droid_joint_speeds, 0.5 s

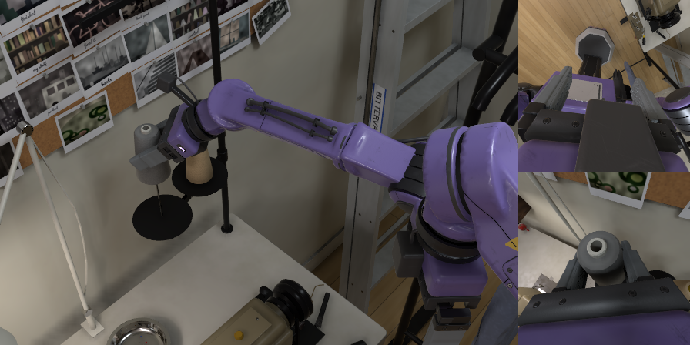R joints 133 2 -43 62 79 -44 141, 727 -507 481, 78 -14 -61, -18 -98 0, 52. L joints 162 -12 56 46 54 -152 116, 353 -66 671, 0 0 -100, 0 -100 0, 94. Torso joints 800. Camera 536 279 1248, -1 -69 -73, -100 2 0

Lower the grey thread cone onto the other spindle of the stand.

[-0.09, 0.03, 0.13, 0.17, 0.21, 0.24, -0.43, 0.54, -0.01, -0.01, 0.00, -0.02, 0.03, -0.03, 0.02, 0.00, -0.002]
